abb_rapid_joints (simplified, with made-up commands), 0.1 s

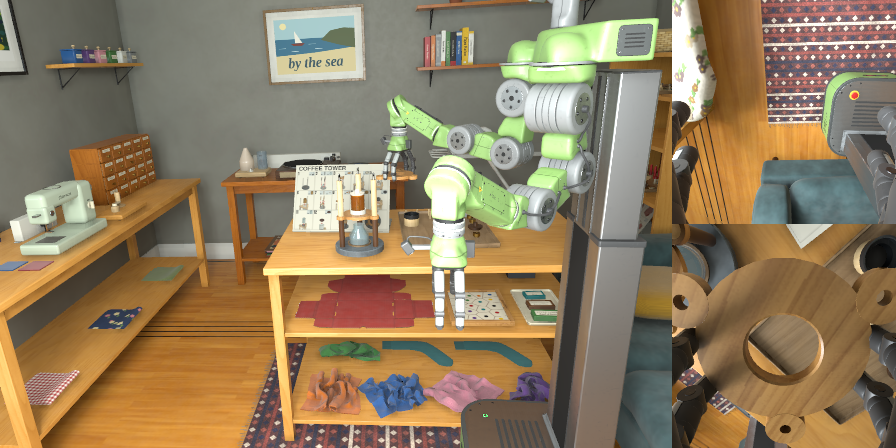R joints 40 6 81 28 115 152 -158, 439 -512 271, 0 -1 -100, -59 -81 1, 111, tips 19 -65 148, 18 63 147, -18 57 148, -18 -57 148. L joints 48 -24 82 59 74 -163 116, 325 475 218, 1 0 -100, 0 -100 0, 126, tips 18 74 147, 18 -74 147, -18 -74 147, -18 74 147. Torso joints 757. Base. Camera 394 1386 685, 15 -94 -31, -99 -14 -5
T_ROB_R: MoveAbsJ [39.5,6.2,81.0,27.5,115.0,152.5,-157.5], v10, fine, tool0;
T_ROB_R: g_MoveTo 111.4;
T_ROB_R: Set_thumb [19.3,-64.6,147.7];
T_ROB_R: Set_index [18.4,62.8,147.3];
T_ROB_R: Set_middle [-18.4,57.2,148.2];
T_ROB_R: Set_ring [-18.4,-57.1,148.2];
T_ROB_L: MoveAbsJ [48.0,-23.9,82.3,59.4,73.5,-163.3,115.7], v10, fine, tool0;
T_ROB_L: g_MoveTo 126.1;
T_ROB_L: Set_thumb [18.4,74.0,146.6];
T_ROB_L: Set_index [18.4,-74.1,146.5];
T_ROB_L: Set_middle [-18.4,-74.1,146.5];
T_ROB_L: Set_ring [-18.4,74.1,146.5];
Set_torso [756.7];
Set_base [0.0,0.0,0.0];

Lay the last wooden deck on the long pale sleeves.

T_ROB_R: MoveAbsJ [34.8,14.0,81.6,19.9,112.5,156.1,-159.2], v400, fine, tool0;
T_ROB_R: g_MoveTo 96.4;
T_ROB_R: Set_thumb [18.5,-32.7,149.3];
T_ROB_R: Set_index [19.4,13.8,145.3];
T_ROB_R: Set_middle [-17.4,16.2,146.2];
T_ROB_R: Set_ring [-17.4,-16.1,145.2];
